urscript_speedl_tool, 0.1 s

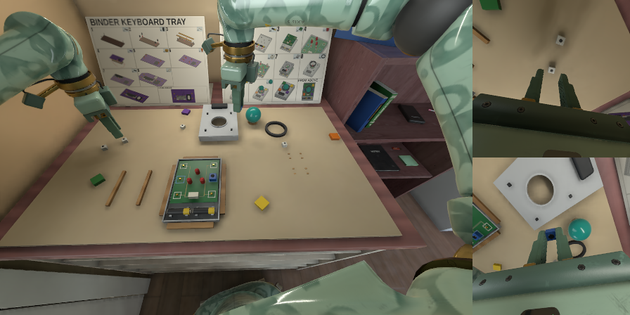R 6 258 399, 1 100 0, 32 0 95, 17. L -347 305 346, 1 100 0, -56 1 83, 27. Base. Head -16 51. Camera 364, 0 78 63, 100 0 0

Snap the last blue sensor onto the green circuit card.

speedl(in_tool([0.088, -0.224, 0.000, -0.03, 0.00, -0.34]), a=5) # right
rq_move(255) # right
speedl(in_tool([0.000, 0.000, 0.000, 0.00, 0.00, 0.00]), a=5) # left
rq_move(191) # left
set_base([0.000, 0.000, 0.00])
set_head([0.00, 0.00])
